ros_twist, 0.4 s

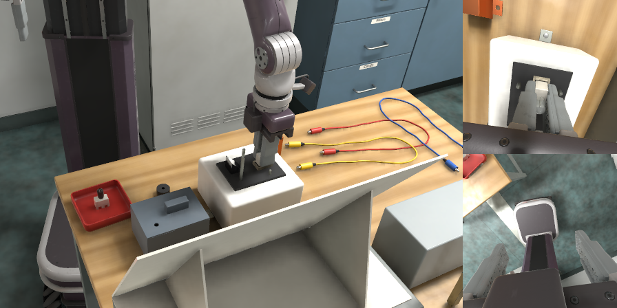R 349 -85 291, -1 0 -100, 0 -100 0, 94. L 503 421 120, 0 0 -100, 92 38 0, 15. Camera 1278 253 777, -76 10 -64, 8 99 7

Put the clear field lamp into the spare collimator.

right_twist: {linear: {x: 0.000, y: 0.000, z: 0.000}, angular: {x: 0.00, y: 0.00, z: 0.00}}
right_gripper: {position: 0.094}
left_twist: {linear: {x: -0.002, y: 0.000, z: -0.013}, angular: {x: 0.00, y: 0.00, z: 0.00}}
left_gripper: {position: 0.009}
